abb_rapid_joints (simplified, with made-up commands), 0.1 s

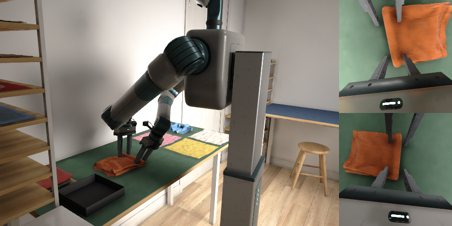R joints 61 18 -122 117 -164 87 133, 446 -52 803, 51 0 -86, -18 -98 -11, 53. L joints 51 -2 -76 65 47 -92 53, 571 -70 800, -3 12 -99, 18 98 11, 53. Torso joints 856. Base. Camera -312 1059 1396, 45 -86 -24, -88 -47 2
T_ROB_R: MoveAbsJ [60.7,17.5,-122.0,117.2,-163.6,87.2,133.0], v10, fine, tool0;
T_ROB_R: g_MoveTo 52.6;
T_ROB_L: MoveAbsJ [50.9,-2.4,-76.5,64.6,47.0,-91.8,53.5], v10, fine, tool0;
T_ROB_L: g_MoveTo 53.2;
Set_torso [856.1];
Set_base [0.0,0.0,0.0];

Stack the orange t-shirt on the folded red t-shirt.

T_ROB_R: MoveAbsJ [60.7,17.4,-121.9,117.0,-163.5,87.1,133.0], v10, fine, tool0;
T_ROB_L: MoveAbsJ [50.9,-2.5,-76.5,64.3,47.1,-91.9,53.4], v20, fine, tool0;
Set_base [0.0,0.1,0.0];
